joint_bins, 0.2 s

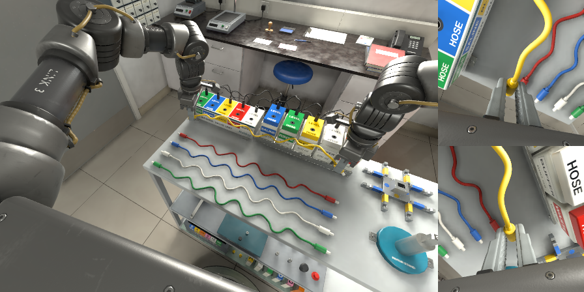R joints 109 21 -126 97 -63 15 -83, 542 -220 115, -2 -6 -100, 92 -40 0, 14. L joints 100 23 -121 69 -71 15 -128, 627 303 96, -1 7 -100, -99 -12 0, 14. Torso joints 740. Base. Camera 123 24 610, 60 20 -78, 32 -95 0

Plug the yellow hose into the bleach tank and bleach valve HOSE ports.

132 154 142 145 145 116 142 0 126 150 147 138 142 136 138 0 128 128 128 128
